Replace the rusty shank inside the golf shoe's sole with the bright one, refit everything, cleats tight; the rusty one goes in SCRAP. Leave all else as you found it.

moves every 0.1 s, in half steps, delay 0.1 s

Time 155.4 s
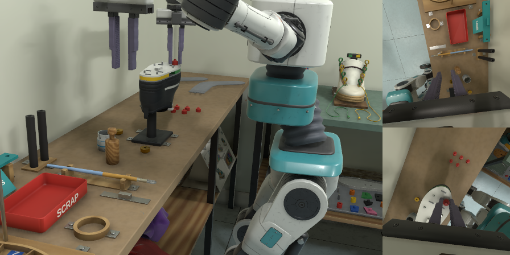C519 R487566607500600500600500507020e533489665 L461550500500600500404500526030e508508447

R498500500500480500500
R500500500500434500500
R500500500500398500500
R500500500500384500500
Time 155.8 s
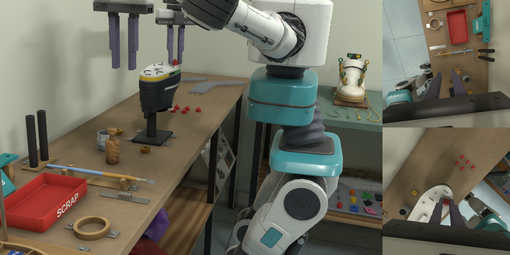C519 R487566607500600500592500539020e532491666 L461550500500600500404500526030e508508447

R500500500500382500500
R500500500500380500500e492522508
R500500500500380500500
R500500502500380500500
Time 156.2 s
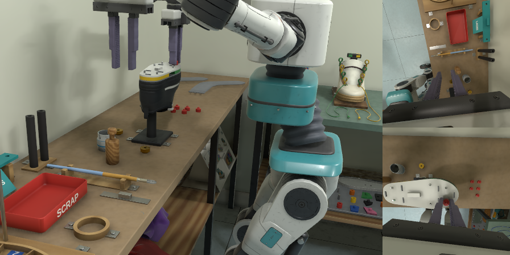C519 R486565607500600500528500596020e530496668 L461550500500600500404500526030e508508446

R500500502500380500500
R500500502500382500500
R500500502500382498500e495518503
R500500502500380498500
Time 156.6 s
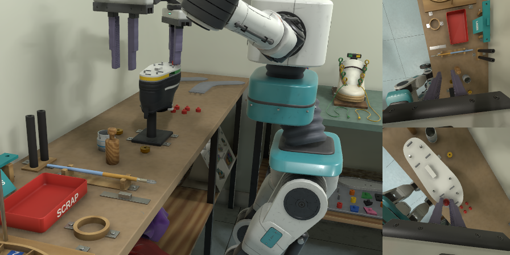C519 R486565607499600500442500582020e528502669 L461550499500600500404500526030e508508446

R500500502500380500500
R500500502500380500500
R500500502500380500500e494516501
R500500502500382500500
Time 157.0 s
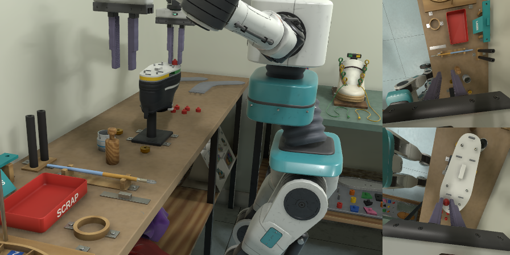C519 R487565607499600500400499505020e527507670 L461550499500600500404500526030e508508447

R498500502500382500500
R498500502500380500500
R498500502502380500500
R498500502502380500500e495510497
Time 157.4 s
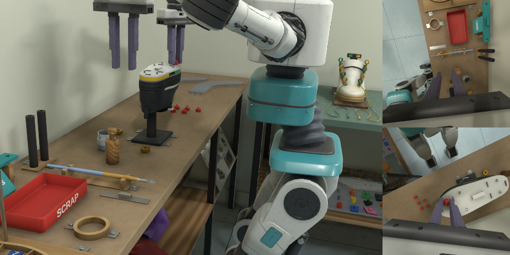C519 R487565607500600500434500425020e525511670 L461550499500600500404500526030e508508446

R498500502500380500500
R498500502500382500500
R498500502500400500510
R498500500500444500509
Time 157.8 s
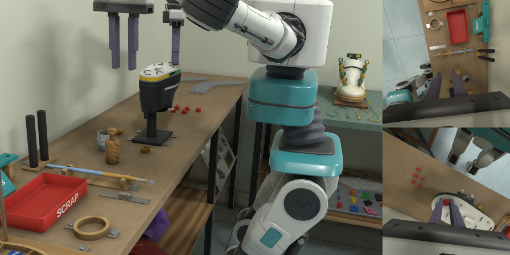C519 R487565607500600500515500401020e524514670 L461550499500600500404500526030e508508447

hold
hold
R500500500500520500500
R500500500500566500500
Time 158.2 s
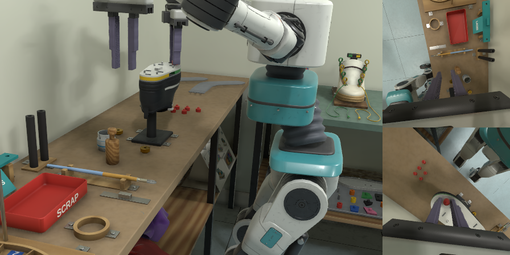C519 R486565607500600500528500404029e524515670 L461550500500600500404500526030e508508447

R500500500500604500500e507480503
R500500500500616500500
R502500500500618500500
R502500500500620500500
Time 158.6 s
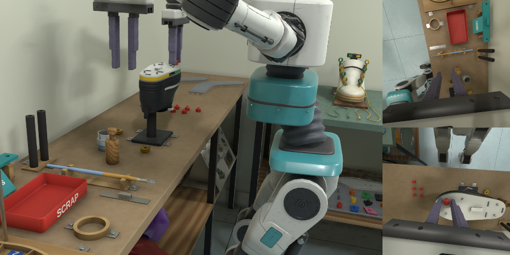C519 R486565607500600500455500410029e525512670 L461550500500600500404500526030e508508447

R500500500500620500500
R500500500500620500500e505478497
R500500500500620500500
R500500500500618500500
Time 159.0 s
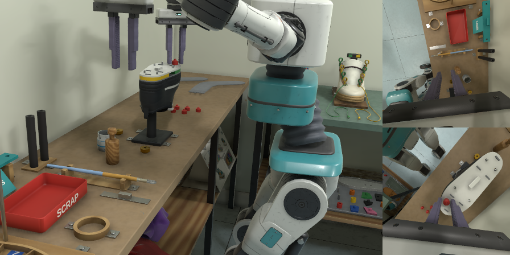C519 R487565607500600500402500480029e526509670 L461550500500600500404500526030e508508446

R500500500500618500500
R500500500500620500500e508476498
R500498500500620500500
R500500498500620500500
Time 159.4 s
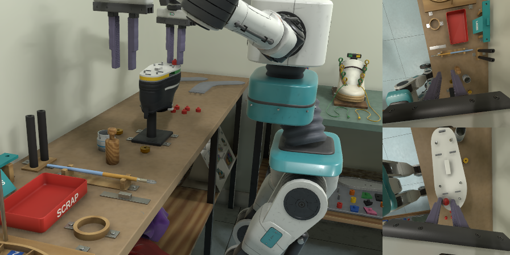C519 R487565607500600500423500564029e527504670 L461550500500600500404500526030e508508446

R498500500500618500500
R500500500500618502500e511474495
R500500500500620502500
R500498500500620500500
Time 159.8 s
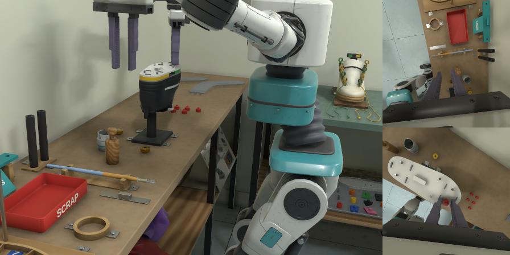C519 R486565607500600500502500600029e529499669 L461551500500600500404500526030e508508446

R500498500500620500500
R500500500500620500500e510472491
R500500500500618500500
R500500500500618500500
